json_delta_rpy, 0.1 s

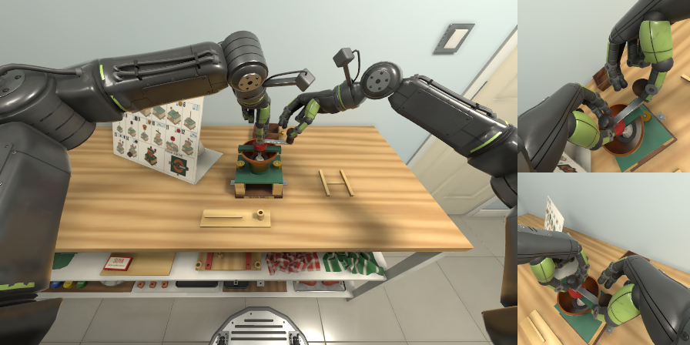R 540 -82 226, -22 60 -76, 94 34 0, 36, tips 15 21 124, 24 73 125, 6 73 126, -10 41 66, -22 39 59. L 529 -7 217, -1 0 -100, -99 14 1, 21, tips 15 -29 124, 24 -64 126, 6 -65 125, -10 -40 66, -22 -39 60. Base. Head 0 46. Camera 105 -1 498, 70 0 -72, 0 -100 0

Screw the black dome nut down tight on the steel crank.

{"left": {"position": {"x": 0.1, "y": -0.5, "z": -0.5}, "rotation": {"roll": 0.1, "pitch": 0.0, "yaw": -2.1}, "grip": 0.03, "thumb": {"thumb_x": 1.0, "thumb_y": -5.2, "thumb_z": -2.0}, "index": {"index_x": -1.0, "index_y": 1.4, "index_z": -1.0}, "middle": {"middle_x": 0.0, "middle_y": 0.9, "middle_z": -1.0}, "little": {"little_x": 0.7, "little_y": -0.1, "little_z": -1.0}}}
